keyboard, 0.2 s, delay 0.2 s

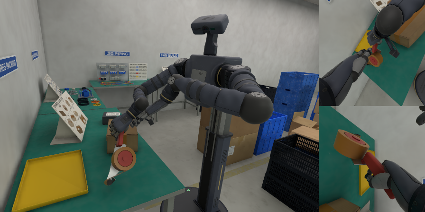R -214 444 844, -54 79 28, -40 5 -92, 0, tips 38 63 103, 20 38 75, 5 36 72, -10 38 58, -22 37 55. L -1 335 750, 13 99 0, 99 -13 -5, 30, tips 56 -104 74, 26 -144 96, 4 -153 102, -18 -144 98, -40 -123 85. Base. Camera 625, 1 30 95, 100 -5 0

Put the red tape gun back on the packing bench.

R> d35 f28 s10 k9 e14 l1 L> x1
